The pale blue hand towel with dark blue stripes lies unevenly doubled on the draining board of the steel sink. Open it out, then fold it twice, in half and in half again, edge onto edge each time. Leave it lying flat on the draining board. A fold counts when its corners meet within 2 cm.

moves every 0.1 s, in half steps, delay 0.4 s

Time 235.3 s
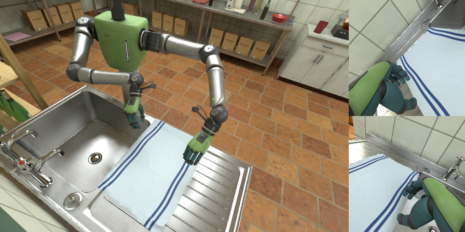C547 R475666392528593476463487408042t515518625i524575626m506576626r490540566l479539560e386633443 L538666349495600493568508573044t515483624i520424626m504424626r487424622l473422609e556595448

hold
R500504496t500497500i500504500m500503500 L498504497t500504500i501496500m500496500r500496500l500496500
R499516487502502499500t500496500m500504500 L497518490502496499500
R498528480i500504500 L496530484502494499500t500503500i500497500e490518483
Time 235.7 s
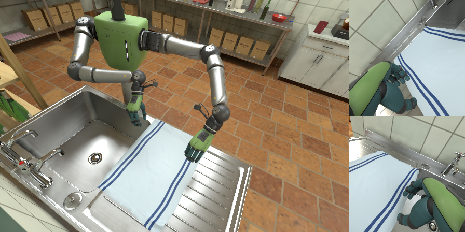C547 R476666395528593478462490408042t515518625i524575626m506576626r490540566l479539560e388631443 L539666351496600496569506572044t515483624i520424626m504424626r487424622l473422609e557595449

R498534476501502497500 L495536482502494499500e490526483
R499536473501504497500 L495538482502494499500e489526481
R499538473501504497500 L494538481502494499500e487526480
R499536473501504497500 L494540481502494499500e487526480
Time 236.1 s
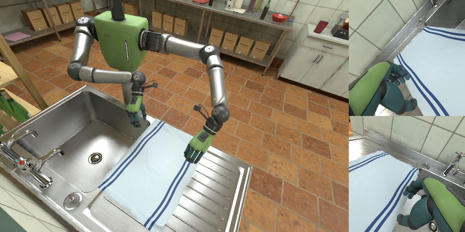C547 R476667393528593478461490408047t515516625i524578626m506578626r490540566l479539560e388632443 L539667351496600496568505573050t515485624i521421626m504421626r487421622l473418609e556596447

R499536473 L494540481502494499500e485526481
R499534473501502497500 L495538482501494497500e485526481
R498532476501504497500 L496534484501494497500e483520482
R499526482 L495526487500496500500
